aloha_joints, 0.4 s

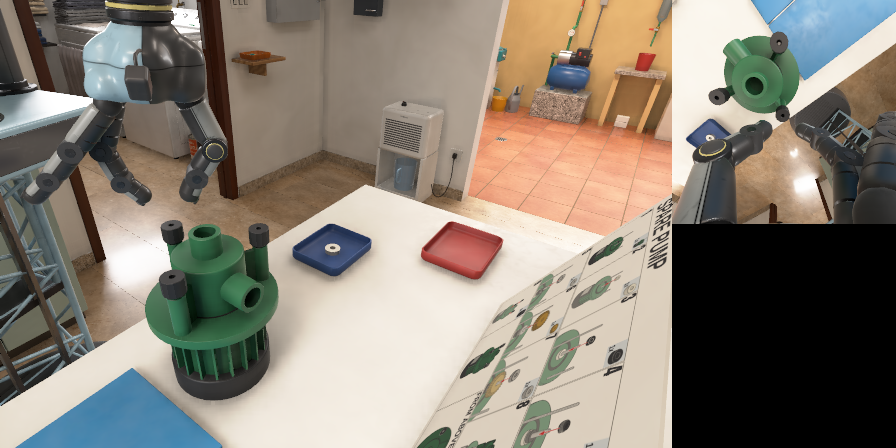R joints 6 13 0 122 -2 47 141, 556 -61 250, -4 -2 -100, -83 -56 5, 30, tips 0 -28 176, 30 122 160, 0 26 178, -30 122 160. Torso joints 565. Base. Camera 896 -412 467, -29 81 -51, 94 35 3
[0.106, 0.226, 0.001, 2.129, -0.040, 0.828, 2.469, 0.20, 0.000, -0.028, 0.176, 0.030, 0.122, 0.160, 0.000, 0.026, 0.178, -0.030, 0.122, 0.160, 0.565, 0.000, 0.000, 0.000]

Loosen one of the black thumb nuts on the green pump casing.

[0.104, 0.230, -0.001, 2.132, -0.038, 0.819, 2.484, 0.20, 0.000, -0.028, 0.176, 0.030, 0.125, 0.156, 0.000, 0.026, 0.178, -0.030, 0.125, 0.156, 0.565, 0.000, 0.000, 0.000]
